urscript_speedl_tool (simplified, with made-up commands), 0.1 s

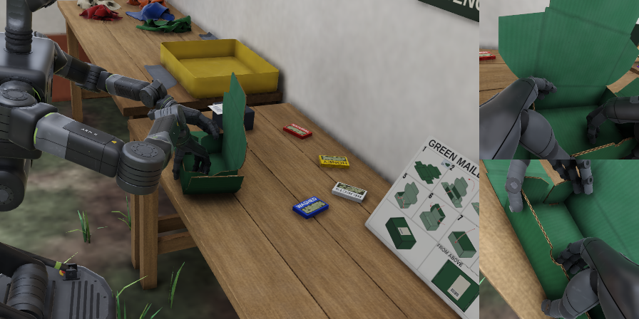R -86 830 1383, -9 99 -8, 72 12 68, 57, tips 15 8 124, 21 79 125, 4 80 125, -13 81 122, -28 83 109. L -74 773 1502, 26 57 -78, -96 18 -20, 96, tips 17 19 119, 21 -111 121, 4 -117 118, -11 -114 118, -28 -111 98. Base. Camera 851, 4 49 87, 100 -9 0

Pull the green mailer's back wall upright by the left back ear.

right: speedl(in_tool([0.000, -0.004, -0.006, 0.00, 0.00, 0.00]), a=5)
right: rq_move(101)
right: set_thumb([0.000, 0.000, 0.000])
right: set_index([0.000, 0.000, 0.000])
right: set_middle([0.000, 0.000, 0.000])
right: set_ring([0.000, 0.000, 0.000])
right: set_little([0.000, 0.000, 0.000])
left: speedl(in_tool([0.000, 0.000, 0.000, 0.00, 0.00, 0.00]), a=5)
left: rq_move(0)
left: set_thumb([-0.003, 0.010, 0.000])
left: set_index([0.000, 0.000, 0.000])
left: set_middle([0.000, 0.000, 0.000])
left: set_ring([0.000, 0.000, 0.000])
left: set_little([0.000, 0.000, 0.000])
set_base([0.000, 0.000, 0.00])
